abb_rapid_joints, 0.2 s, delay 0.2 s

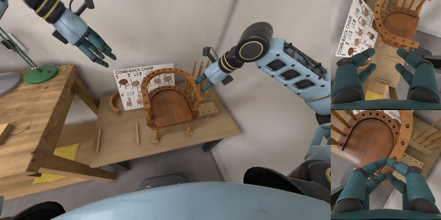R joints 70 68 -52 124 85 -86 110, 463 -212 392, 36 24 -90, 55 -83 0, 0, tips 19 -5 131, 19 8 131, -19 8 130, -19 -8 130. L joints 96 43 -63 87 104 -94 71, 526 140 513, 17 -45 -88, -93 -37 0, 42, tips 18 29 131, 19 -29 131, -19 -29 131, -19 29 131. Torso joints 625. Base. Head -8 54. Camera 126 -11 715, 58 -8 -81, -14 -99 0
T_ROB_R: MoveAbsJ [69.9,67.8,-52.4,124.3,85.3,-85.7,110.1], vmax, fine, tool0;
T_ROB_R: g_MoveTo 0.0;
T_ROB_R: Set_thumb [18.6,-5.1,130.6];
T_ROB_R: Set_index [18.6,7.8,130.6];
T_ROB_R: Set_middle [-18.6,7.6,130.4];
T_ROB_R: Set_ring [-18.6,-8.2,130.4];
T_ROB_L: MoveAbsJ [96.3,43.4,-63.3,87.3,104.3,-94.3,70.9], vmax, fine, tool0;
T_ROB_L: g_MoveTo 42.0;
T_ROB_L: Set_thumb [18.5,29.0,131.0];
T_ROB_L: Set_index [18.6,-29.2,130.9];
T_ROB_L: Set_middle [-18.6,-29.3,130.8];
T_ROB_L: Set_ring [-18.6,29.0,131.0];
Set_torso [625.2];
Set_base [0.0,0.0,0.0];
Set_head [-8.0,54.3];

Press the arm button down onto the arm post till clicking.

T_ROB_R: MoveAbsJ [70.5,67.7,-52.0,124.2,85.8,-86.3,110.2], vmax, fine, tool0;
T_ROB_R: Set_thumb [18.6,-2.7,129.5];
T_ROB_R: Set_index [18.6,4.3,128.5];
T_ROB_R: Set_middle [-18.6,3.2,128.7];
T_ROB_R: Set_ring [-18.6,-3.2,128.6];
T_ROB_L: MoveAbsJ [96.3,43.4,-63.2,87.4,104.3,-94.3,70.9], vmax, fine, tool0;
T_ROB_L: g_MoveTo 42.2;
T_ROB_L: Set_thumb [18.5,29.8,131.0];
T_ROB_L: Set_index [18.6,-29.7,130.8];
T_ROB_L: Set_middle [-18.6,-29.8,130.8];
T_ROB_L: Set_ring [-18.6,29.1,130.9];
